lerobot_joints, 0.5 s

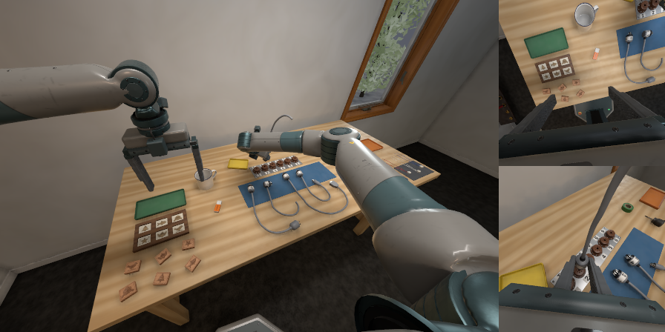R joints 81 26 -99 76 -137 87 -72, 812 -307 901, 44 -53 -73, -77 -64 0, 30. L joints 108 29 -92 113 107 -90 84, 515 86 1118, 0 0 -100, 0 -100 0, 128. Torso joints 732. Camera 138 -23 1465, 72 -21 -66, -27 -96 0
{"right_j1.pos": 81.0, "right_j2.pos": 26.4, "right_j3.pos": -98.9, "right_j4.pos": 75.7, "right_j5.pos": -137.3, "right_j6.pos": 86.7, "right_j7.pos": -72.5, "right_grip.pos": 23, "left_j1.pos": 108.4, "left_j2.pos": 28.9, "left_j3.pos": -92.1, "left_j4.pos": 112.9, "left_j5.pos": 107.3, "left_j6.pos": -90.0, "left_j7.pos": 83.9, "left_grip.pos": 100, "t1.pos": 731.8}

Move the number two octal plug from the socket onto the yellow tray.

{"right_j1.pos": 81.1, "right_j2.pos": 27.3, "right_j3.pos": -94.1, "right_j4.pos": 76.7, "right_j5.pos": -136.8, "right_j6.pos": 88.4, "right_j7.pos": -60.6, "right_grip.pos": 0, "left_j1.pos": 108.4, "left_j2.pos": 28.9, "left_j3.pos": -92.1, "left_j4.pos": 112.9, "left_j5.pos": 107.3, "left_j6.pos": -90.0, "left_j7.pos": 83.8, "left_grip.pos": 100, "t1.pos": 731.8}
